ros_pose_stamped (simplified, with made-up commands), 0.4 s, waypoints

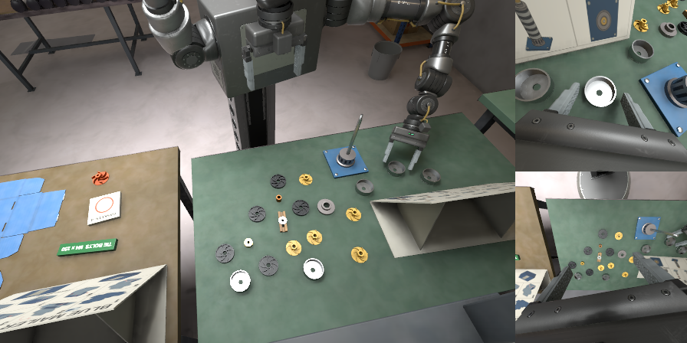R 369 -115 430, 0 0 -100, 0 100 0, 110. L 519 306 30, 45 -54 -71, -77 -64 0, 76. Base. Camera 845 -352 790, -55 20 -81, 41 91 -5
right_pose: {position: {x: 0.3695, y: -0.1154, z: 0.4301}, orientation: {x: 0.000, y: -1.000, z: 0.000, w: 0.000}}
right_gripper: {position: 0.1100}
left_pose: {position: {x: 0.5193, y: 0.3063, z: 0.0300}, orientation: {x: 0.837, y: -0.391, z: 0.346, w: 0.163}}
left_gripper: {position: 0.0760}
base: {forward: 0.0000, left: 0.0000, turn_left: 0.000}

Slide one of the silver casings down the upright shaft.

right_pose: {position: {x: 0.3691, y: -0.1153, z: 0.4302}, orientation: {x: 0.000, y: -1.000, z: 0.000, w: 0.000}}
left_pose: {position: {x: 0.5266, y: 0.2975, z: 0.0191}, orientation: {x: 0.837, y: -0.391, z: 0.346, w: 0.163}}
base: {forward: -0.0001, left: 0.0000, turn_left: 0.000}
